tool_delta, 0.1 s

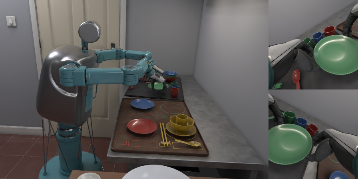R 184 488 1375, 3 97 25, 97 3 -22, 45, tips 13 16 124, 21 76 125, 4 76 125. L 201 487 1526, -3 97 -25, -100 -3 2, 45, tips 14 -17 124, 21 -77 125, 4 -76 125. Base. Camera 553, 1 34 94, 100 -3 0

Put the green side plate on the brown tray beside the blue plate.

R502501487500501500498t509502501i501499501m500500500 L512499491500501500485t509497500i500503500m500500500 B500500500
